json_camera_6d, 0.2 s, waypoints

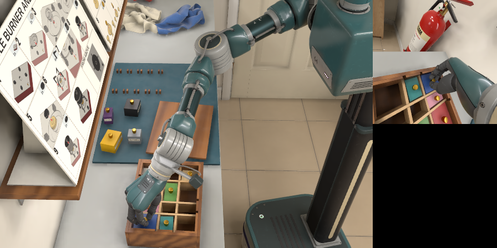R -106 246 1138, -5 72 69, -75 43 -50, 4, tips 15 37 124, 24 54 125, 7 59 125, -10 40 61, -20 37 57. Base. Camera 1043, 0 -72 -70
{"arm": {"position": [-0.106, 0.246, 1.138], "rotation": [0.660, 0.544, -0.518, -0.749, 0.431, -0.503], "gripper": 0.004, "thumb": [0.015, 0.037, 0.124], "index": [0.024, 0.054, 0.125], "middle": [0.007, 0.059, 0.125], "ring": [-0.010, 0.040, 0.061], "little": [-0.020, 0.037, 0.057]}, "base": [0.000, 0.000, 0.000]}

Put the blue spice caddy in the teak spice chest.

{"arm": {"position": [-0.106, 0.250, 1.142], "rotation": [0.660, 0.543, -0.519, -0.750, 0.430, -0.503], "gripper": 0.000, "thumb": [0.016, 0.047, 0.121], "index": [0.022, 0.051, 0.124], "middle": [0.006, 0.053, 0.123], "ring": [-0.010, 0.040, 0.060], "little": [-0.019, 0.037, 0.057]}, "base": [0.000, 0.000, 0.000]}
